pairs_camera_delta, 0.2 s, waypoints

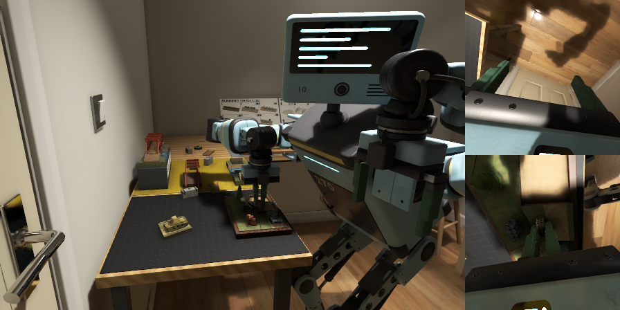R 85 150 896, 0 96 27, 99 -4 16, 11. L 251 88 457, 0 96 28, 36 26 -89, 110. Base. Camera 442, 0 -96 -28

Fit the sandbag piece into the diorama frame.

R: position x=+0 y=+8 z=+2 rotation rx=-0.1 ry=+0.6 rz=-0.2 grip=-11 | L: position x=+0 y=+0 z=+0 | base forward=+0 left=+0 turn_left=+0.0
